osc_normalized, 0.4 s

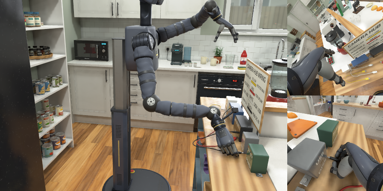R 575 -491 -3, 54 -1 -84, -1 -100 0, 8, tips 17 31 106, 18 63 108, 6 44 74, -10 40 66, -21 39 60. L 536 10 478, 0 0 -100, -100 0 0, 96, tips 15 12 123, 21 -106 124, 4 -106 125, -13 -107 122, -28 -104 102. Base. Camera 310 -1582 607, -16 94 -30, 99 17 1

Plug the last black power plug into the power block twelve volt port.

[0.000, 0.003, 0.002, 0.000, 0.000, 0.000, 0.99, 0.001, 0.029, 0.002, 0.004, -0.042, -0.001, 0.000, 0.000, 0.000, 0.000, 0.000, 0.000, 0.000, 0.000, 0.000, 0.000, 0.000, 0.000, 0.000, 0.000, 0.000, -1.00, 0.000, 0.000, 0.000, 0.000, 0.000, 0.000, 0.000, 0.000, 0.000, 0.000, 0.000, 0.000, 0.000, 0.000, 0.000, 0.000, 0.000, 0.000]
